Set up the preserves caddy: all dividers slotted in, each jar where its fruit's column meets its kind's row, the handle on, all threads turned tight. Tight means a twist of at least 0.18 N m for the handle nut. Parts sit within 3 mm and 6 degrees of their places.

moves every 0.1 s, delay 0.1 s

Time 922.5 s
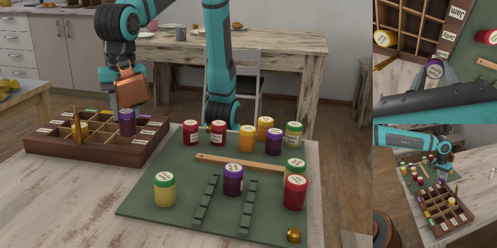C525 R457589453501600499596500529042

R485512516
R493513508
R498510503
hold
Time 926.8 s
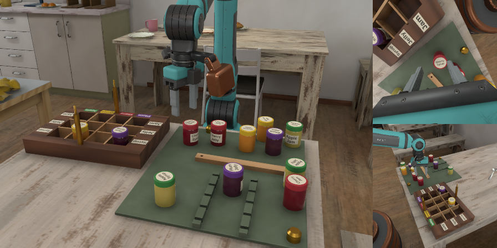C525 R499592466500600500565500576060

R505512502
hold
R501502501500500500500
hold
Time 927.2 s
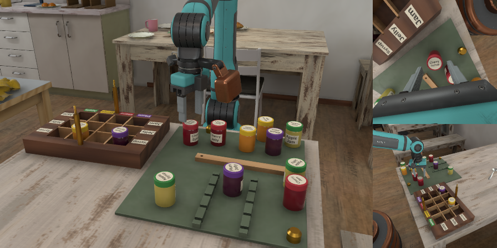C525 R501596467500600500563500577060

hold
hold
R499502501
R499507501
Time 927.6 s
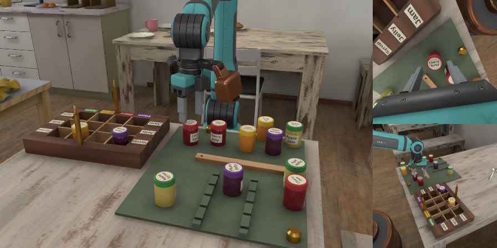C525 R501596467500600500563500577060

R499515501
R499521501
R500521502
R500517502
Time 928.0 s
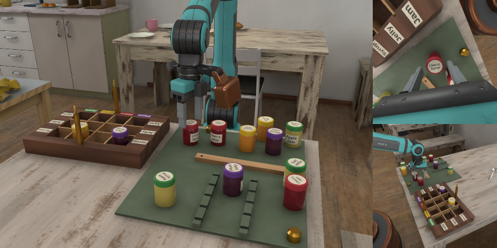C525 R501602467500600500563500577060

R500510501
hold
hold
R500499501500500500480
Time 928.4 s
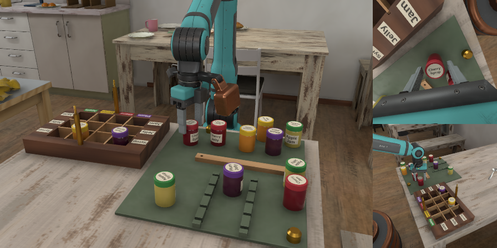C525 R501605467500600500563500577060

R500499501
hold
hold
hold
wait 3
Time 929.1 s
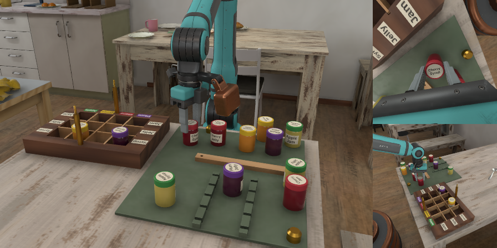C525 R501605467500600500563500577043

hold
R501499501500500500495
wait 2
R500492501
R498483501500499500500
R493466500500498500500
R485453499500495500500
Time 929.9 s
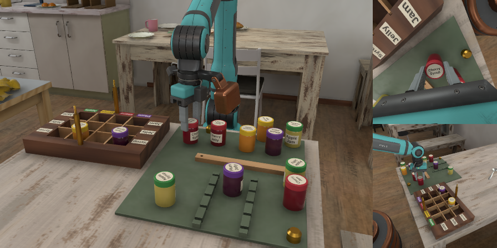C525 R501601467500600500563500578043

R471446498500490500500
R456449497500485500500
R442459496500481500500
R432471494500478500500
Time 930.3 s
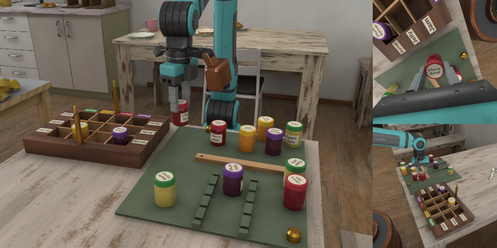C525 R490586466501600500552500586043

R427482494500476501500
R424490494500475501500
R423495494500474501500
R423499494500474501500
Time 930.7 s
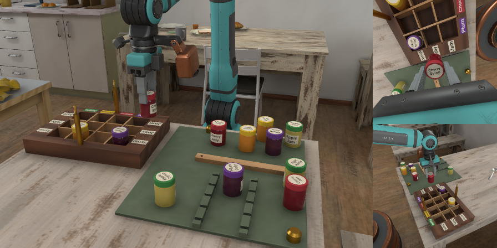C525 R467581463501600500528500596043

R425503494500475501500
R430508494500477501500
R444519495500481501500
R460529497500486501500
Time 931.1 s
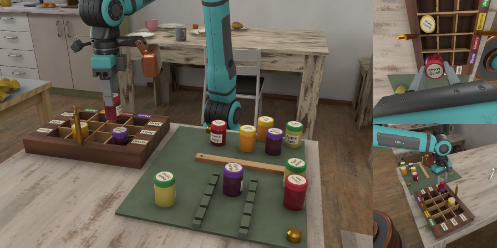C525 R445583461500600500502500600043

R477531498
R490528500500496500500
R497518500
hold
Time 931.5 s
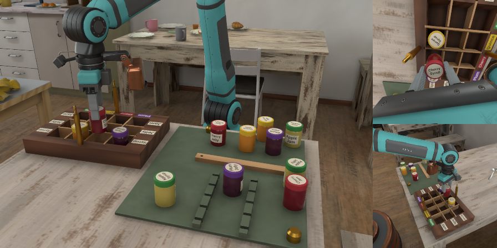C525 R439593460500600500495500600043

hold
hold
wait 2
R501503501
R501509500
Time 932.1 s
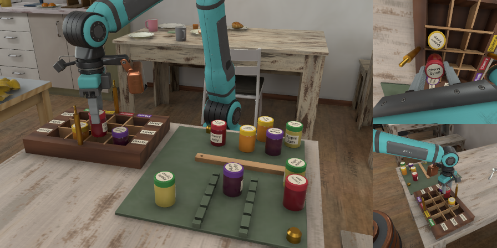C525 R439594460500600500495500600043

R501519500
R501526500
R501526500
R501521501
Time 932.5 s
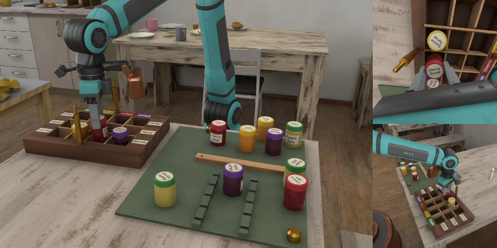C525 R439600460500600500495500600043

R501513501
R501507501500500501511
hold
hold
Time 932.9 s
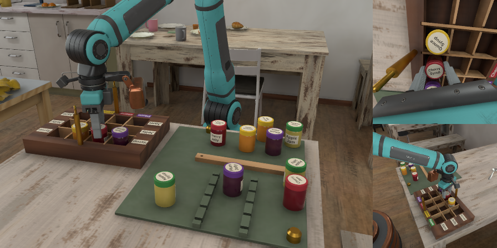C525 R439605460500600500495500600054

hold
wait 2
R501492500
R501484500
R501472500
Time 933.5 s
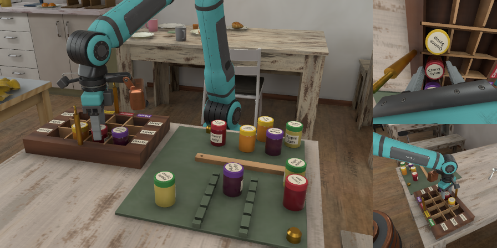C525 R439604460500600500495500600054

R502462499499500500506
R507461492
R514467483
R525478469
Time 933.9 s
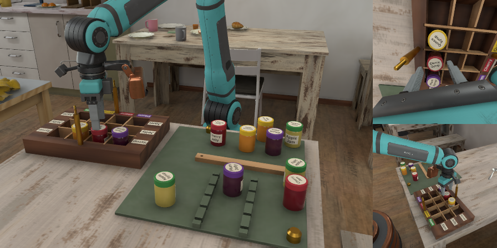C525 R440594459500600500495500600060

R534488456
R541493448
R545497443
R546498442
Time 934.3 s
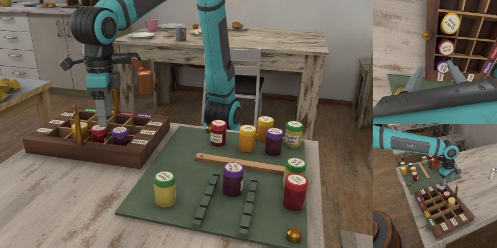C525 R450590446500600500495500600060

R547499441
R547499442
R547499442
R546499442
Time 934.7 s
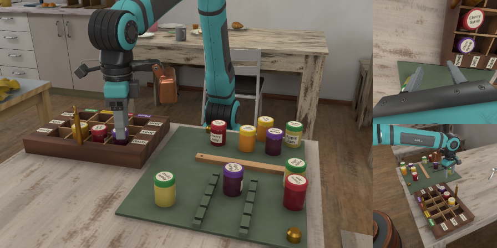C525 R462590430499600500495500600060

R546500442
R544502443
R542504447
R534507457
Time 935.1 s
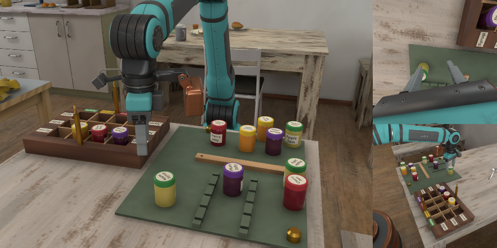C525 R478590410499600500495500600060

R525510469
R514513483
R507515493
R502511498
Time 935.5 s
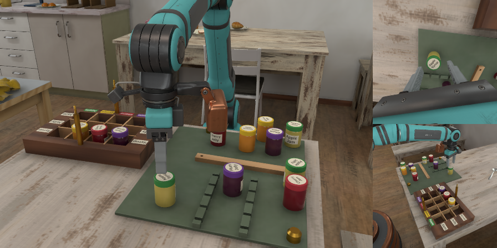C525 R486594400499600500495500600060

hold
hold
hold
hold
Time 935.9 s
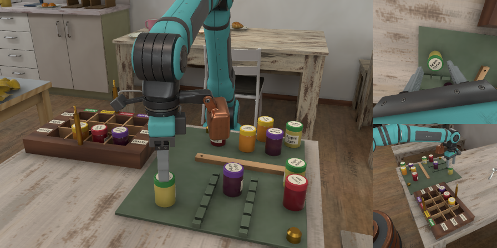C525 R487596399500600500495500600060

hold
hold
R499499502
hold
R499498502
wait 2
R500502501
R501507502
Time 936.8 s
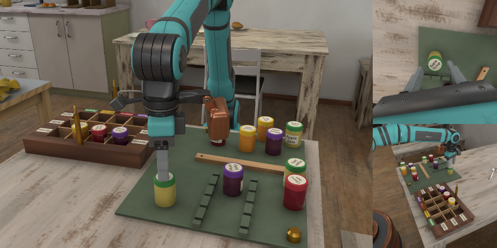C525 R486596400500600500495500600060

R501515502
R501520502
R500520501
R500516501
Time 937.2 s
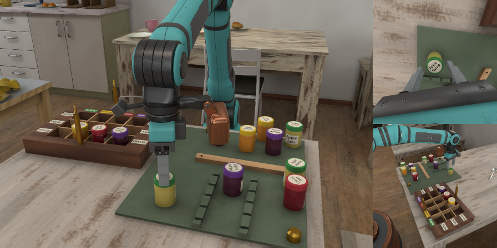C525 R487601400500600500495500600060

R500510501
hold
hold
R499499501500500500480
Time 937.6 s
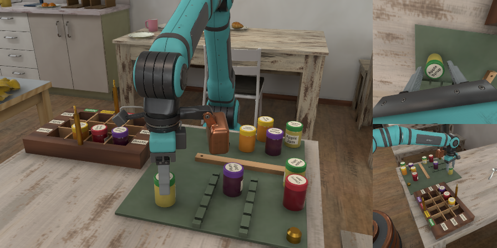C525 R487605400500600500495500600060

hold
hold
hold
hold
R500498501500500500496
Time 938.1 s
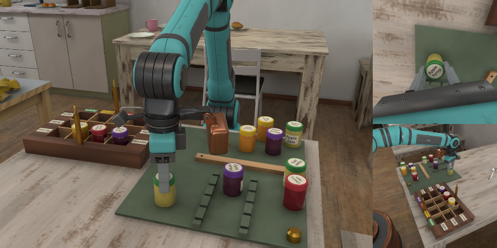C525 R487605400500600500495500600043

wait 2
R500492501
R499483502
R494467504
R487454507
R475447513500499500500
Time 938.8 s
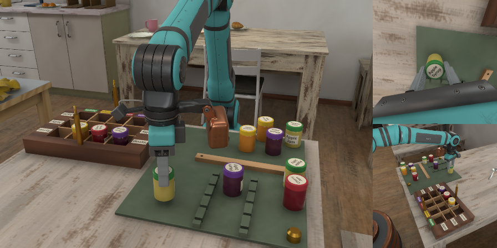C525 R485598400500600500495500600043

R462448520500497500500
R450458527500496500500
R441469531500496500500
R436481533500496500500
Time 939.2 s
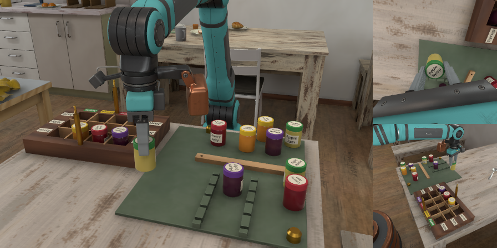C525 R472584407500600500492500600043

R434489534500496500500
R433494535500496500500
R433497536500496500500
R433498537500496501500
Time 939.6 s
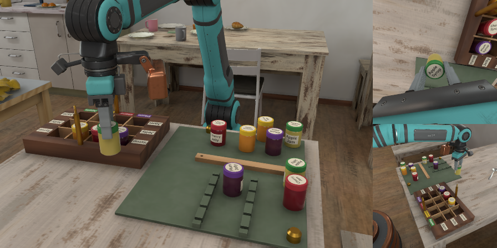C525 R451581417501600500487500599043

R434498539500496501500
R437498542500496501500
R440498546501496500500
R445499551501496500500
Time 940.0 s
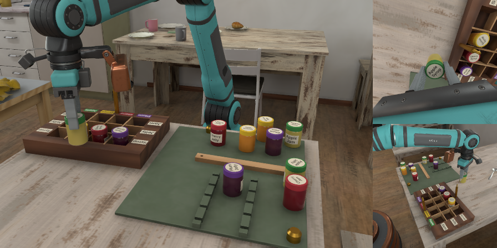C525 R431581429500600500483501598043

R450499556501496500500
R458499562500496501500
R466499566500496501500
R474503569500496501500
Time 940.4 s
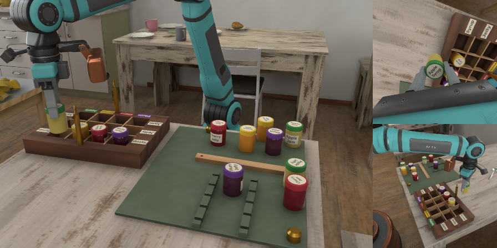C525 R416582447500600500478500598043

R480509567
R486519556501497500500
R491527541
R495529524
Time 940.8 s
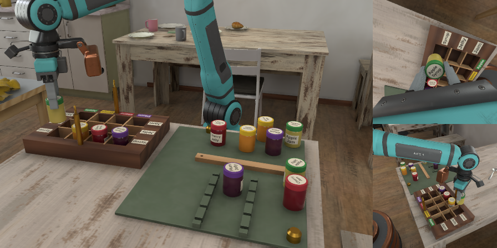C525 R410586466500600500475500597043

R498526512
R500516505
hold
hold
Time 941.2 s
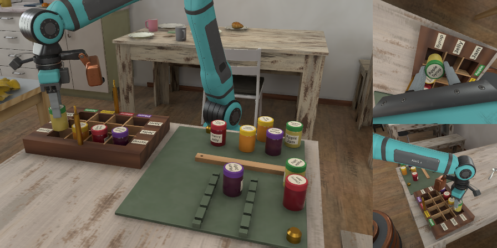C525 R410593468500600501475500597043

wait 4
R503498500
hold
hold
R502498500
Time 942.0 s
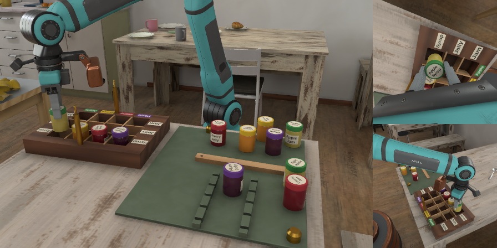C525 R410594468500600501475500597043

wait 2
R501503500
R501509500
R501519500
R501527500
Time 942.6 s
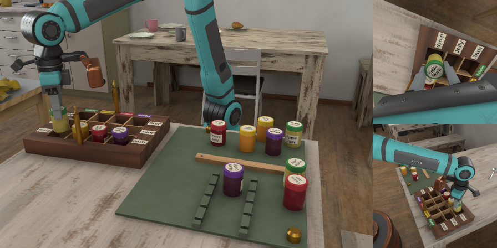C525 R410595468500600500475500597043

R502527500
R501522500
R501513500
R501507500499500501511
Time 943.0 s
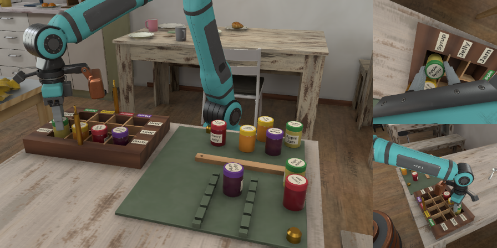C525 R410603468500600501475500597043

hold
hold
R501499501500500500500
hold
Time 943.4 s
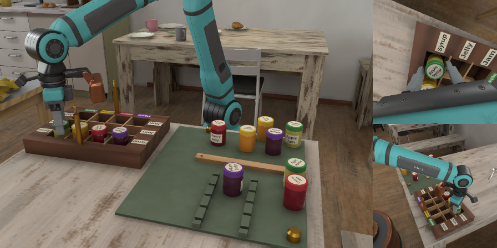C525 R410605468500600500475500597054

hold
hold
R502491500
R502482500
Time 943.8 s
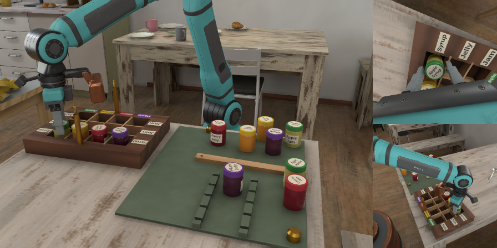C525 R410605468500600500475500597054

R506466500500501500500
R511454500500503500506
R523453500500507500500
R536458499500511500500
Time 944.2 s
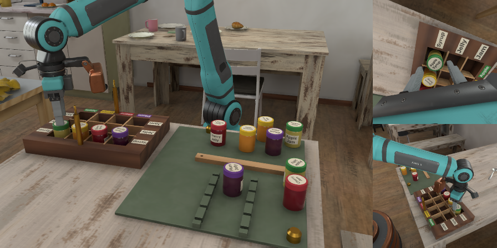C525 R412593468500600500477500597060

R553472499500515500500
R566485499500519500500
R575493499500521500500
R578497499500523500500
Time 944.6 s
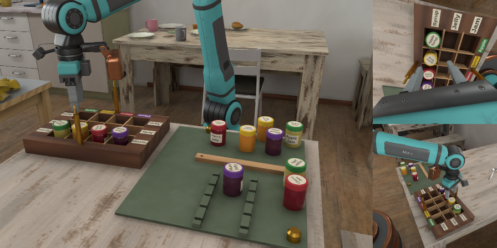C525 R430587468500600500495500600060

R578498498500523500500
R579499498500523500500
R579499498499523500500
R579499498499523500500
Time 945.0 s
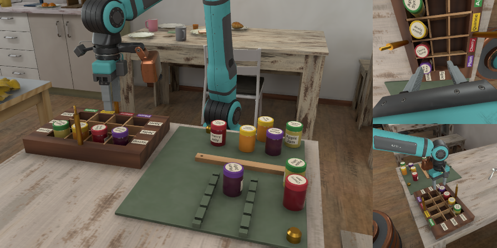C525 R454587467499600500520500598060

R579499498499523499500
R579499499500523499500
R579499498500523499500
R579499499500523499500
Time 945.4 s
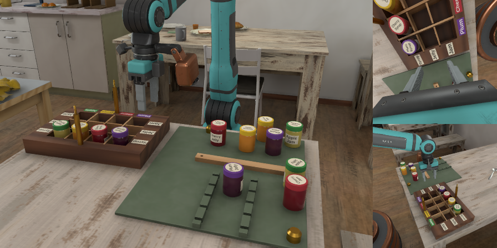C525 R479587466499600500544500590060

R579500498499524499500
R579501499499524499500
R578504498499523499500
R575507499500522499500
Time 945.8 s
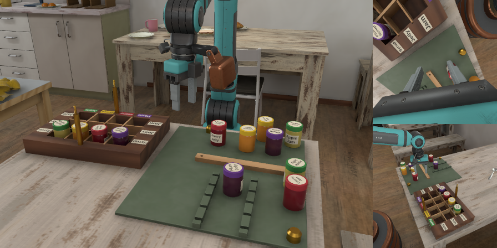C525 R503587466499600500565500576060

R562513499500518499500
R547518499500514499500
R528521499
R514521500
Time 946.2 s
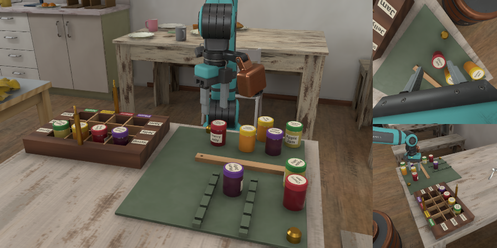C525 R520592466500600500577500564060

R506515501
hold
hold
hold
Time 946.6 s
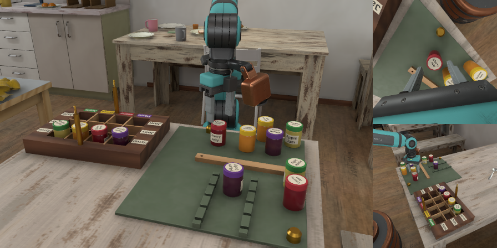C525 R521596466500600500578500563060

hold
hold
hold
R499499501
R498499501
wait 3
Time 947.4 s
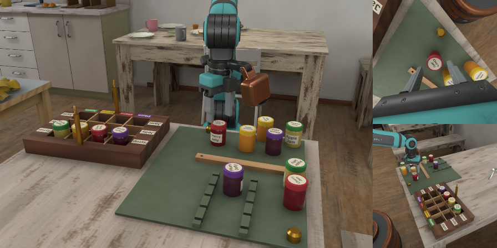C525 R521596466500600500578500563060

hold
R500503501
R500507502
R499515502
R499520502
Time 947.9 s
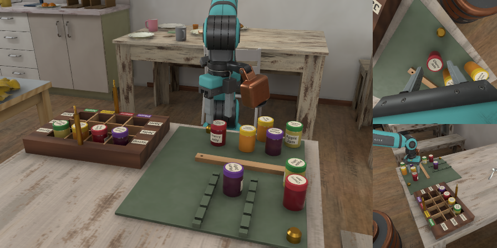C525 R521598466500600500578500563060

R500521501
R500517501
R500510501
R500504501
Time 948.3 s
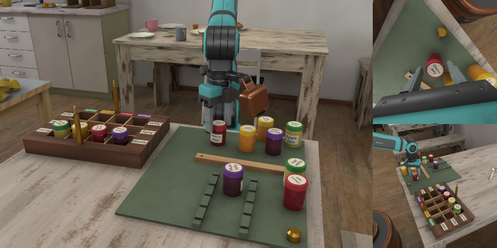C525 R520604466500600500578500563060

hold
R500499501500501501480
R500499501
hold
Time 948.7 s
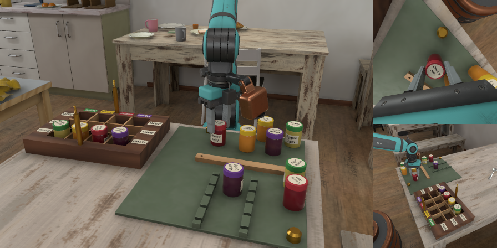C525 R520605466500600500578500563043

R500499501500500500500
hold
R500499501500500500496
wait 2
R499492501
R498484501
R490471502
